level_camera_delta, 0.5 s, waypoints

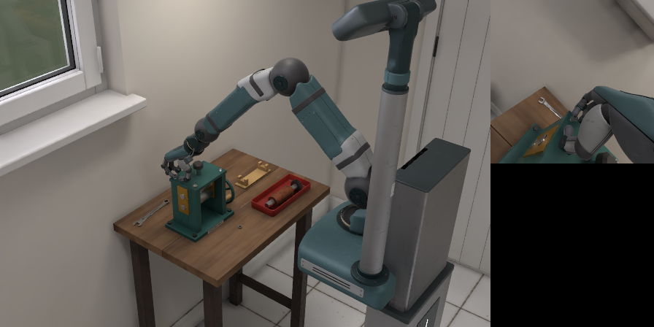R -210 1084 1685, 0 100 1, -83 0 56, 11, tips 18 29 107, 18 67 108, 6 43 74. Base. Camera 1266, 0 52 85, 100 0 0

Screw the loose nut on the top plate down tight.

R510500509499503500499t500500500i500496499m500500500 B500500500
